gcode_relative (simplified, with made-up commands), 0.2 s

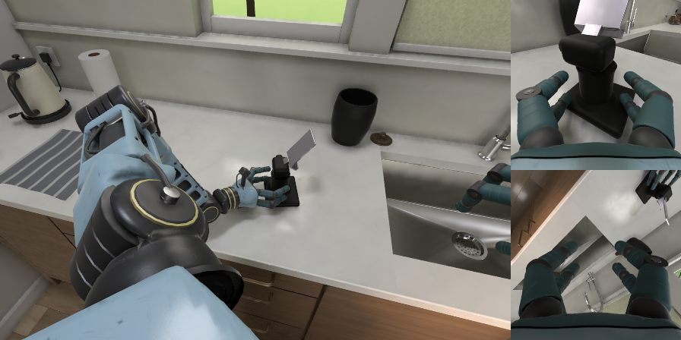R 479 94 328, 29 41 -87, -15 91 38, 50, tips 19 -33 131, 19 34 132, -19 34 132, -19 -34 132. L 415 510 50, 98 3 -17, 3 -100 0, 75, tips 19 46 131, 19 -45 131, -19 -45 131, -19 45 131. Camera 95 74 621, 37 62 -69, 86 -51 0

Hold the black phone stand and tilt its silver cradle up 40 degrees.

T1 G91 G1 X13.0 Y20.4 Z-23.8 A4.5 B-4.7 C3.9 S46.4
T1 M100 (thumb) 0.0 3.4 -1.0
T1 M100 (index) 0.0 -2.9 -0.9
T1 M100 (middle) 0.0 -2.9 -0.9
T1 M100 (ring) 0.0 2.9 -0.9
T2 G91 G1 X7.0 Y0.2 Z-0.5 A0.0 B0.0 C0.0 S64.6
T2 M100 (thumb) 0.0 -2.0 0.0
